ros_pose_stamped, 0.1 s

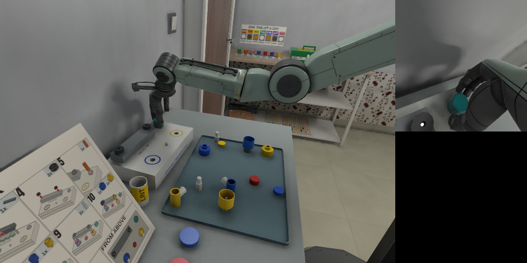R 826 -217 881, 0 0 -100, 41 -91 0, 49, tips 19 22 148, 31 89 150, 8 91 150, -14 49 77. Base. Camera 581 572 1291, 10 -87 -49, -99 -13 4
pose: {position: {x: 0.8257, y: -0.2173, z: 0.8814}, orientation: {x: -0.978, y: -0.209, z: 0.000, w: 0.001}}
gripper: {position: 0.0488}
thumb: {thumb_x: 0.0186, thumb_y: 0.0220, thumb_z: 0.1482}
index: {index_x: 0.0306, index_y: 0.0893, index_z: 0.1499}
middle: {middle_x: 0.0084, middle_y: 0.0905, middle_z: 0.1499}
ring: {ring_x: -0.0136, ring_y: 0.0486, ring_z: 0.0773}
base: {forward: 0.0000, left: 0.0000, turn_left: 0.000}

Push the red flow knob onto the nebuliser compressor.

pose: {position: {x: 0.8256, y: -0.2173, z: 0.8814}, orientation: {x: -0.978, y: -0.209, z: 0.000, w: 0.002}}
thumb: {thumb_x: 0.0183, thumb_y: 0.0218, thumb_z: 0.1482}
index: {index_x: 0.0304, index_y: 0.0892, index_z: 0.1499}
middle: {middle_x: 0.0084, middle_y: 0.0903, middle_z: 0.1499}
ring: {ring_x: -0.0136, ring_y: 0.0482, ring_z: 0.0793}
